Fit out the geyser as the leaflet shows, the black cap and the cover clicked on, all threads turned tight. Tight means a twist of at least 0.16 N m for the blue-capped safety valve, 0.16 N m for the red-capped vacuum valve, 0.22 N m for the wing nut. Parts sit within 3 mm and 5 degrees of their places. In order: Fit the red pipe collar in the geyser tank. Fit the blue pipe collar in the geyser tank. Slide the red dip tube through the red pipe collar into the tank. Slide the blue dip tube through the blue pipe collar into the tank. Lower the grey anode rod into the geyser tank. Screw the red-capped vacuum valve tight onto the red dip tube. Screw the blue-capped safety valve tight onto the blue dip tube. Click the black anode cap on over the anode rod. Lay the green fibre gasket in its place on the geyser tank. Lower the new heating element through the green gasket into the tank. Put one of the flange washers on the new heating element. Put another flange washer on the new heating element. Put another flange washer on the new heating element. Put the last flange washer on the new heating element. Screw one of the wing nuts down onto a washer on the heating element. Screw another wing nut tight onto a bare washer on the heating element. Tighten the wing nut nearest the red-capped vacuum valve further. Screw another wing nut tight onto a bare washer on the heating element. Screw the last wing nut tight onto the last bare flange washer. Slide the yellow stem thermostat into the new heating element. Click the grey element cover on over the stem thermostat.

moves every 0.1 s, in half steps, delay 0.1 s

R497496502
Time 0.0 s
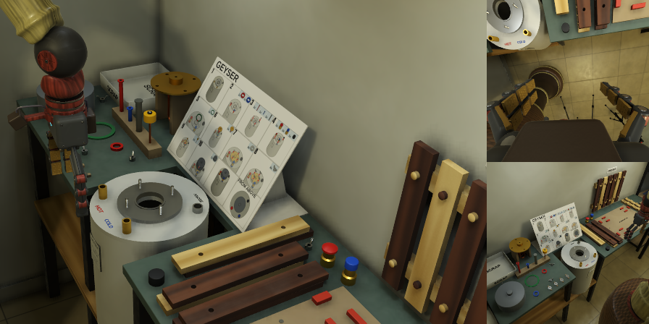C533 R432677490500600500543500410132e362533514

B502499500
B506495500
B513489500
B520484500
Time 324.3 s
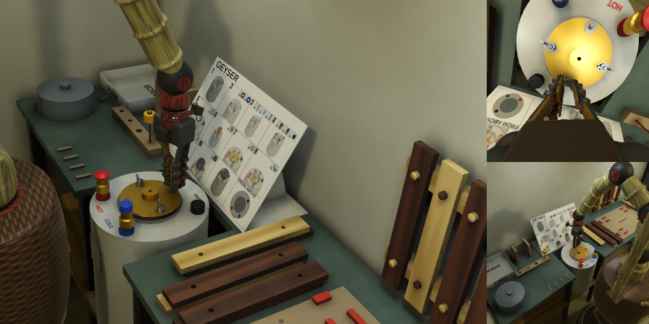C533 R471727580500600500423500564018e424569548

hold
hold
R499496498
R499490498502472499516
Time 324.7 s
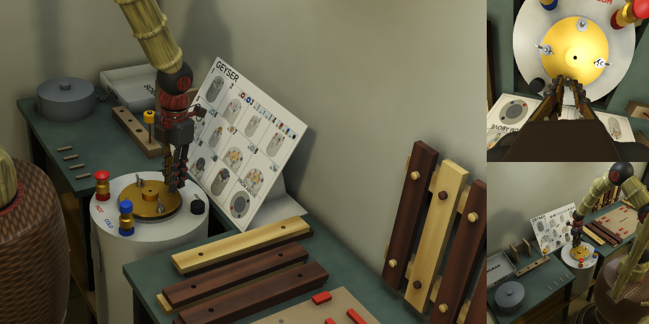C533 R471727580500600499427500569018e424569548

R499480498502424499500
R499476498500390500500
R499482498500378500500
R501488497501376502500
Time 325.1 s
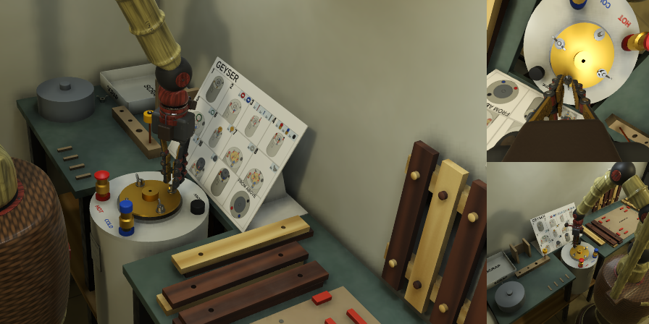C533 R470724580501600500404501529018e422568547

R501494497499376503500
R501496497500376500500
R498498497500376500500
R498496497500378500500
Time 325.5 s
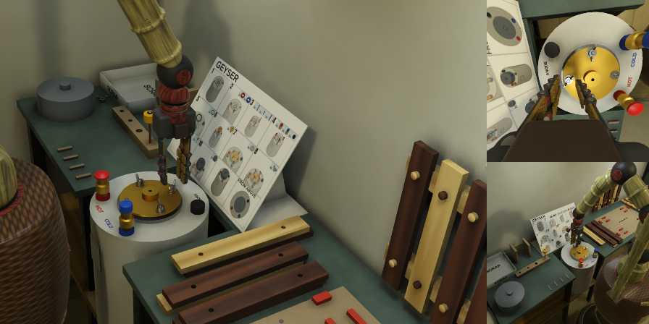C533 R471723580501600500425500434034e422567546

R498496497500378500500
R499498498500376500500
R499498498500376500500
R501498497501376502500
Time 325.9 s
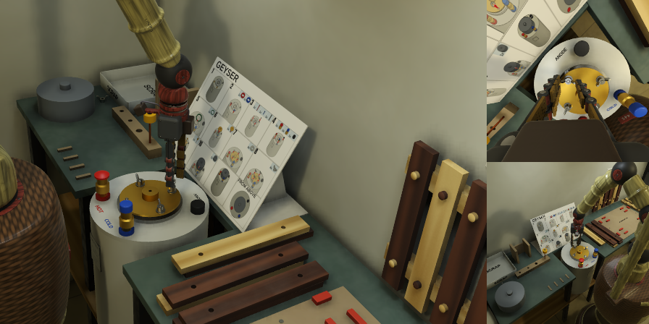C533 R471723580501600500493500400034e421567546

R500496496501378502500
R498496497500378500500
R499496498500376500500
R499498498500376500500
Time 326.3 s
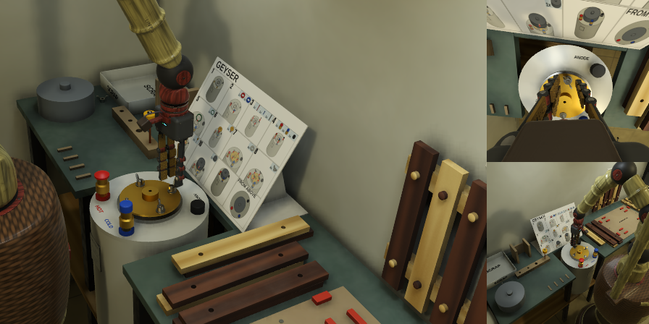C533 R471723580500600500573500432034e422567546

R499498498500376500500
R499498498500376500500
R499496498500378500500
R499496498500378500500
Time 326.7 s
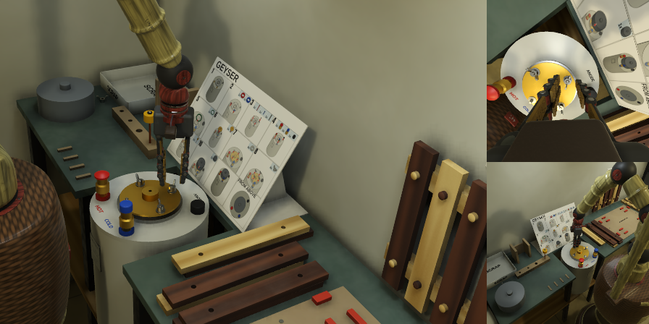C533 R471723580500600500597500526034e422567546

R498496497500376500500
R498498497500376500500
R501498497500378500500
R501496497501378502500
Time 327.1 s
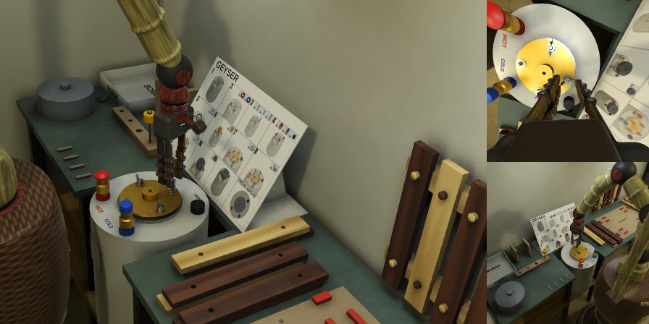C533 R470723580500600500550500587034e422567546

R499492498501376502500
R498498497500402500500
R498512497500450500500
R498520497500488500484
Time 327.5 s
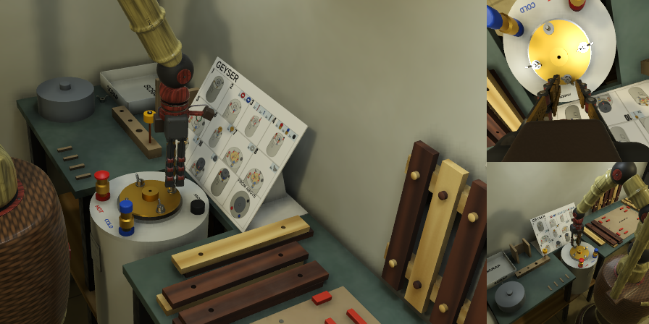C533 R471723580500600499466501594034e422567547

R501518497
R501508497502528499500
R499502498502574499500
R499498498502610499500
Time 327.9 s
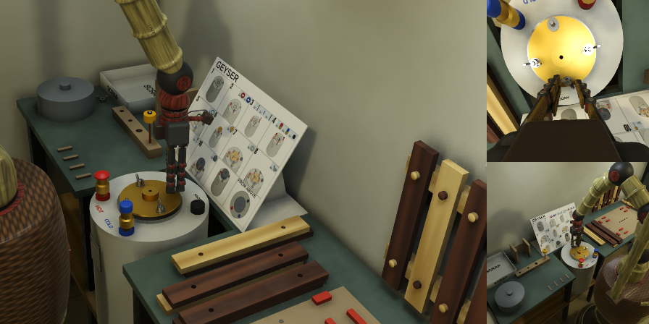C533 R471727580500600500471500596032e424569548

R500498500500622500500
R502496503499624498500
R503496501499624498497
R502496499501624497500
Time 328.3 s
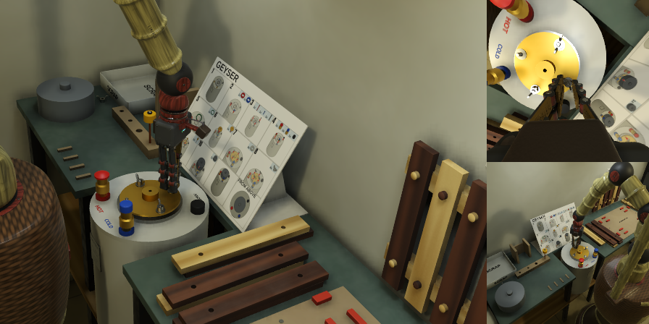C533 R470727580500600499561501580018e424569548

R502496499502624499500
R501494497502624499500
R501494497502624499500
R501496497499622498500
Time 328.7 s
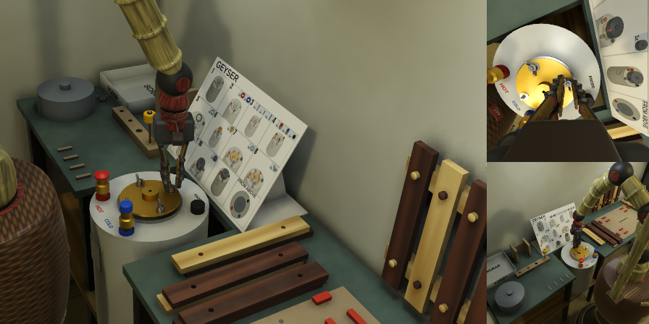C533 R470727580500600500599500513016e424569548

R500496500500622500503
R500496500500624500500
R501496497502624499500
R500498496502624499500
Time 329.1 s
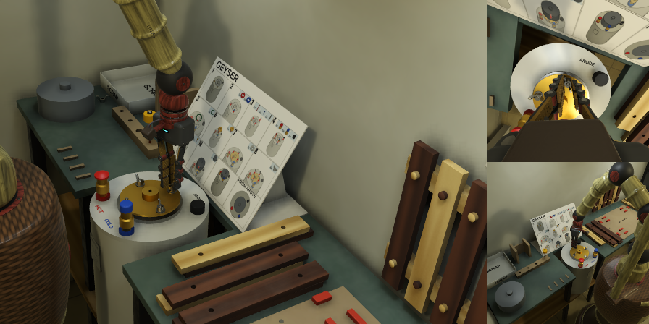C533 R471727580500600500573500431016e424569548

R498498497500624500500
R498498497500624500500
R498498497500624500500
R498498497500624500497
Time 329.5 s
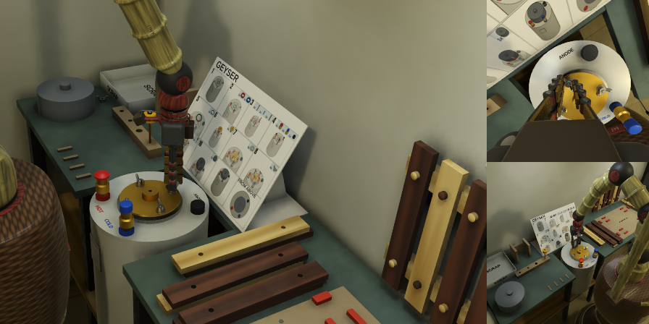C533 R471727580501600500491500400019e424569548

R498498497500624500508
R498498497500624500500
R496498498500622500500
R497498499499622498500
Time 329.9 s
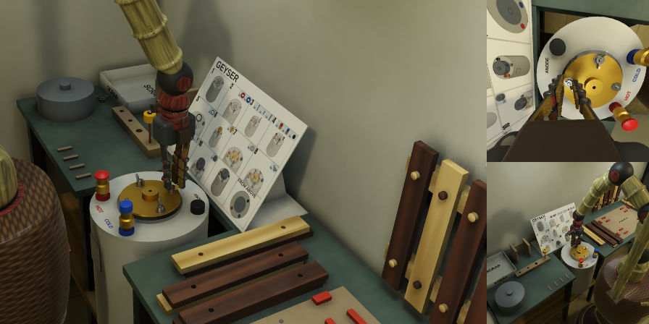C533 R471727580500600500417500445017e424569548

R497498499499624498500
R499498498502624499500
R498498497502624499500
R498498497500596500500
